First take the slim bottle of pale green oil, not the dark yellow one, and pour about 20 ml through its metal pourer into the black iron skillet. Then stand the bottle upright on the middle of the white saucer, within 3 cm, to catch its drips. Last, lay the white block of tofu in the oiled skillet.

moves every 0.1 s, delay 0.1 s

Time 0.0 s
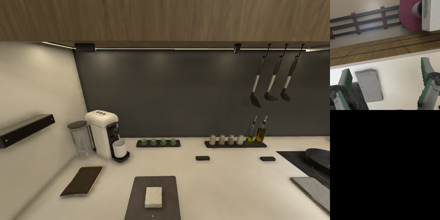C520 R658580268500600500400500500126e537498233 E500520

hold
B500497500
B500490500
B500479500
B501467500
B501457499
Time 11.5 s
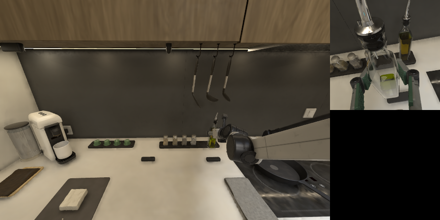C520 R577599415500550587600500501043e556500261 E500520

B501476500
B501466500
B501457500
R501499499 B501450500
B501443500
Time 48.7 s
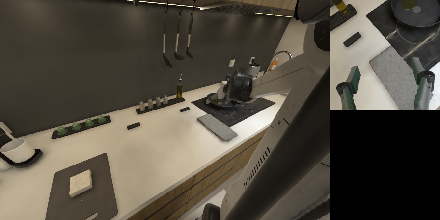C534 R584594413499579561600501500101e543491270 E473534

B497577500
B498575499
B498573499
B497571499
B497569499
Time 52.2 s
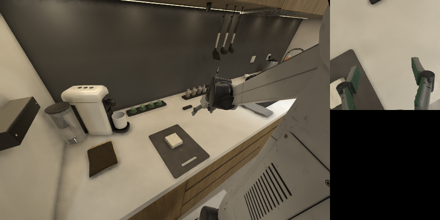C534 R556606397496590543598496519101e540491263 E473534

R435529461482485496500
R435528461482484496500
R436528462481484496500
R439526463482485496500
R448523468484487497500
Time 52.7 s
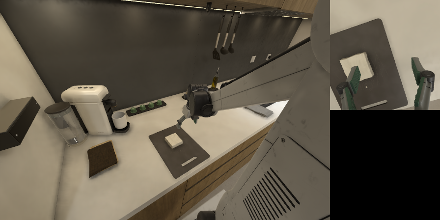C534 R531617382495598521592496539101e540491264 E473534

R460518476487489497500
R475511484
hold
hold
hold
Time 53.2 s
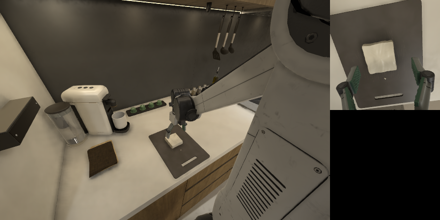C534 R517624373498600506586499551101e538491271 E473534

hold
hold
R497509500
R494518500499500501497
R492528499
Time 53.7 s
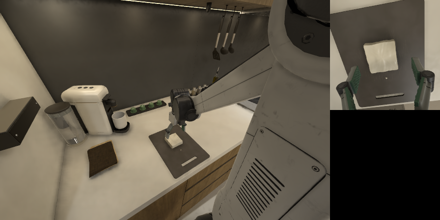C534 R516624373498600505586500551101e538492272 E473534

R493533499499501501497
R496532499
R498529500500501500500
R499519500
R500511500
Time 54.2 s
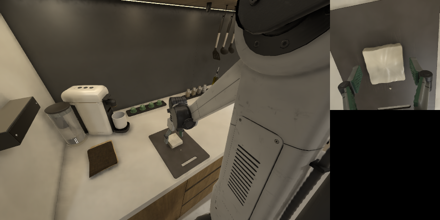C534 R514635372497600504586501551095e535493282 E473534

hold
hold
hold
hold
hold
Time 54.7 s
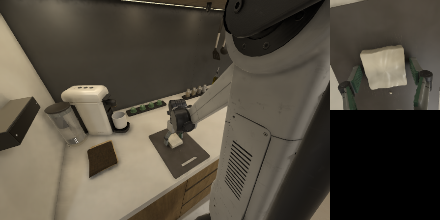C534 R514638373497600504586501550095e535494285 E473534

R500502499
R501503499
R501504499
R500505500
R500505500
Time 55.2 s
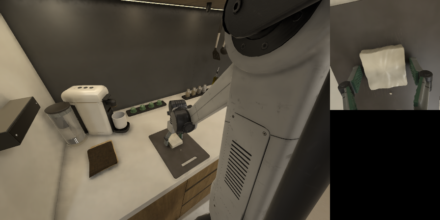C534 R514639372497600504586501550095e534494286 E473534

R500505500
R500505500
R500500500
hold
hold
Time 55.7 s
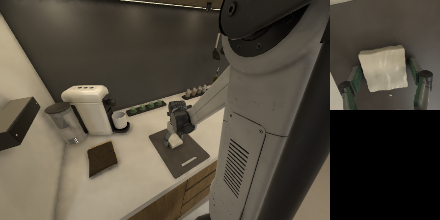C534 R514640372497600504586500550095e534494287 E473534

hold
hold
hold
R500499500500500500473
R500498500
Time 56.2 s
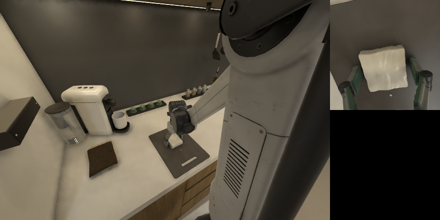C534 R514640372497600504586500550095e534494286 E473534

hold
R499498500
R499494500500500500500
R500487500
R500476500
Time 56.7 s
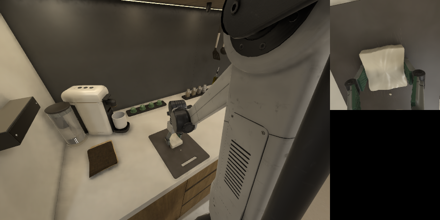C534 R514639372497600504586500550069e534494285 E473534

R500467501
R501458506
R502454514
R504457529
R505463543
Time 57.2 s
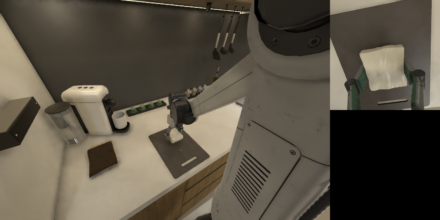C534 R514627374497600504586500550069e537492276 E473534

R506472556
R507478563
R508482565501501500500
R508484564
R507486558
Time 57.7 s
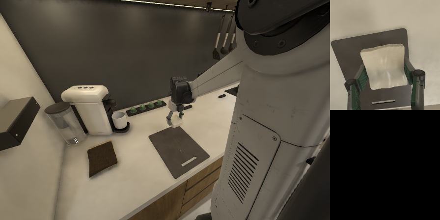C534 R516616393497600504586500550069e536493284 E473534

R506488550
R505490540
R504492530
R502495519
hold
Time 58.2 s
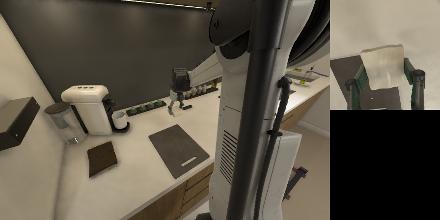C534 R519611412497600504587500550069e535497296 E473534

hold
hold
hold
R500500500500501500500 B500499500
B500496500
B500491500
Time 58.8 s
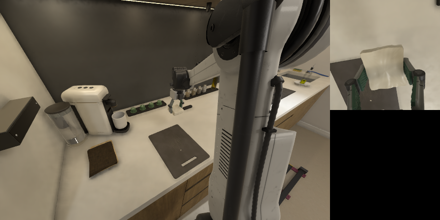C534 R519611415497600505587500550069e535497298 E473534

B501485500
B501479500
B501474500
B501469500
R500499500 B502465500
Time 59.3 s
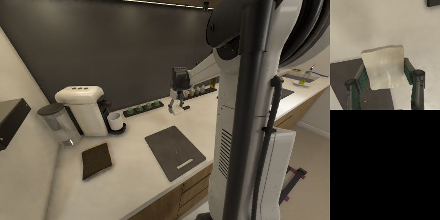C534 R519611415497600505587500549069e535498298 E473534

B502460500
B502456500
B502451500
B502447500
B502443500
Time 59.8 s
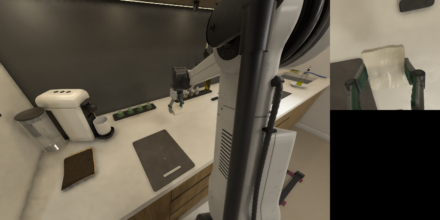C534 R519611415497600505587500549069e538497299 E473534

B503440499
B503437499
B503434500
B503430500
B503428500
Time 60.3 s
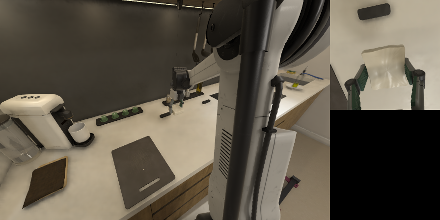C534 R519611415497600505587500549069e535497298 E473534

B504426500
B504424500
B503422500
B503421500
B504421500
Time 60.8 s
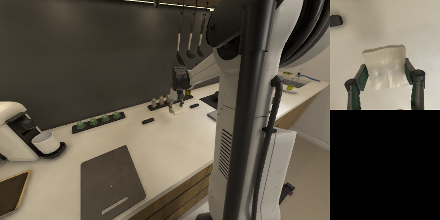C534 R519611415497600505587500549069e538497300 E473534

B504421499
B504421499
B504421500
B503421500
B503422500
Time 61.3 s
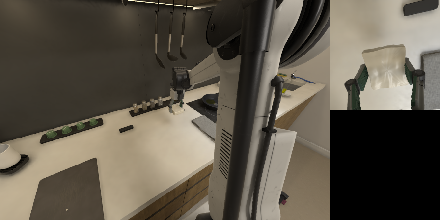C534 R519611415497600505587500549069e535497298 E473534

B504423500
B504425500
B503427500
B503430499
B503433500
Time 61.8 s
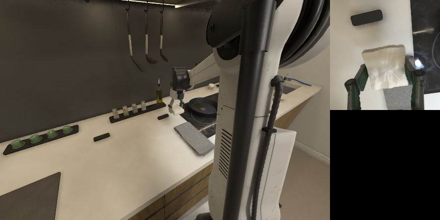C534 R519611415497600505587500549069e538497300 E473534

B503435500
B503438500
B503442499
B503446500
B502450500
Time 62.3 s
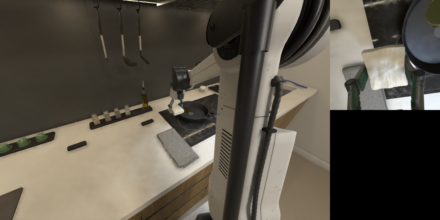C534 R519611415497600505587500549069e535498298 E473534

B502454500
B502459500
B502463500
B502468500
B501473500
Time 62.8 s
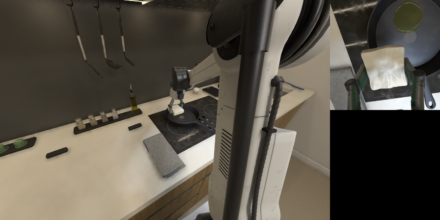C534 R519611415497600505587500549069e535497298 E473534

B501478500
B501483500
B501488500
hold
hold
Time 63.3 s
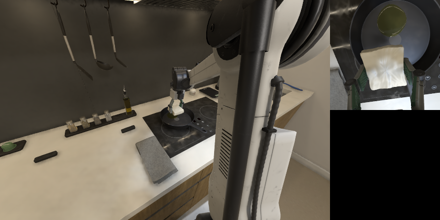C534 R519611415497600505587500549069e535498298 E473534

hold
hold
hold
hold
hold
R509503501
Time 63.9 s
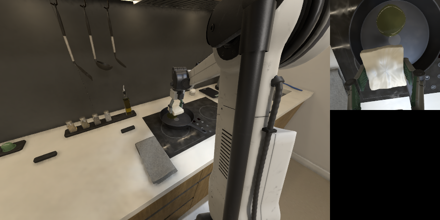C534 R519611415497600505587500549069e535497298 E473534

R517507502
R526517503
R528527503
R522535502
R515540501
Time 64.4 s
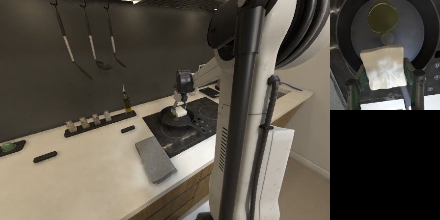C534 R526616415497600505587500549069e536498300 E473534

R508541501
R503541500
R501536500
R500530500
R500522500
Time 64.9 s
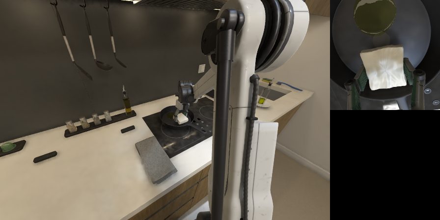C534 R529632416497600505587500549069e537503310 E473534

R500516500
R500512500
R500509500
R500506500
hold
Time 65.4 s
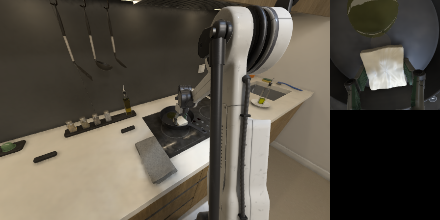C534 R529637416497600505587500549069e537504313 E473534

hold
hold
R500501500500500500521
R500499500
R500490500
R500479500
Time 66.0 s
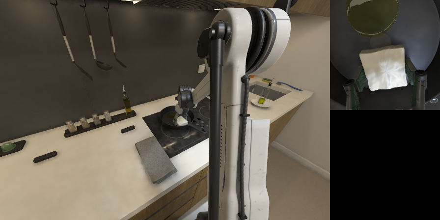C534 R529638416497600505587500549080e537504314 E473534

R500464499
R501454499502500501505
R502449497507499504500
R503448495512498507504
R503453493517498510500
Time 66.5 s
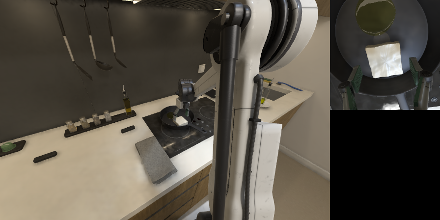C534 R529623415496600508587500549097e538499301 E473534

R504457493519497512505
R504461492521497513500
R505462492521497513504
R504464492521497512500
R504466493520498511500
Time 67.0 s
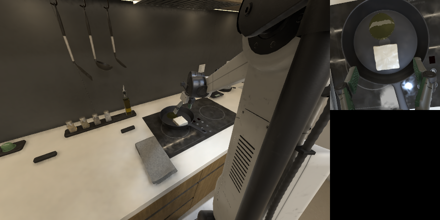C534 R530607413480593531585501553109e540493280 E473534

R503472494517498510500
R503478495513499508500
R502486497508499505500
hold
hold
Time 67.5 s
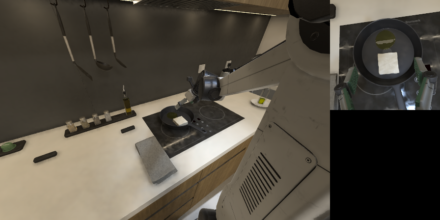C534 R532598411470583547584500554109e541491270 E473534

hold
hold
hold
hold
hold
